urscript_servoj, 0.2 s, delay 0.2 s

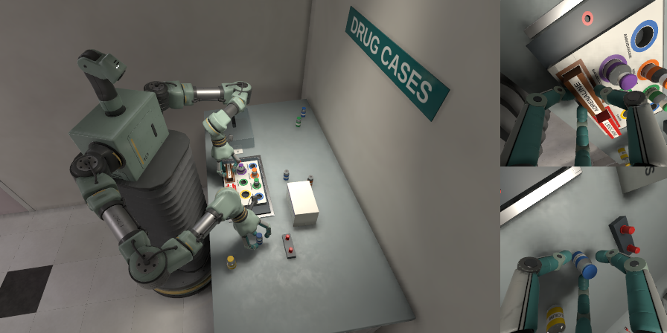R joints 77 39 -85 108 -150 96 -100, 563 -166 41, 39 4 -92, 72 -64 27, 42, tips 0 -29 146, 25 15 146, -25 15 146. L joints 76 37 -83 139 -145 113 86, 356 109 53, 14 -11 -98, 91 39 9, 30, tips 0 26 146, 17 -13 144, -17 -13 144. Torso joints 353. Base. Camera 689 -615 947, -20 64 -74, 97 25 -4
servoj([1.3493, 0.6795, -1.4750, 1.8795, -2.6144, 1.6702, -1.7428]) # right
rq_move(179) # right
set_thumb([0.000, -0.029, 0.146]) # right
set_index([0.025, 0.015, 0.146]) # right
set_middle([-0.025, 0.015, 0.146]) # right
servoj([1.3216, 0.6446, -1.4454, 2.4312, -2.5385, 1.9806, 1.4976]) # left
rq_move(201) # left
set_thumb([0.000, 0.026, 0.146]) # left
set_index([0.017, -0.013, 0.144]) # left
set_middle([-0.017, -0.013, 0.144]) # left
set_torso([0.353])
set_base([0.000, 0.000, 0.0000])

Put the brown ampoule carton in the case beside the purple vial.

rq_move(182) # right
set_thumb([0.000, -0.027, 0.146]) # right
set_index([0.024, 0.014, 0.146]) # right
set_middle([-0.023, 0.014, 0.147]) # right
servoj([1.3173, 0.6436, -1.4551, 2.4445, -2.5632, 1.9806, 1.5101]) # left
rq_move(228) # left
set_thumb([0.000, 0.019, 0.144]) # left
set_index([0.014, -0.008, 0.142]) # left
set_middle([-0.014, -0.008, 0.142]) # left
set_base([0.000, 0.000, -0.0004])
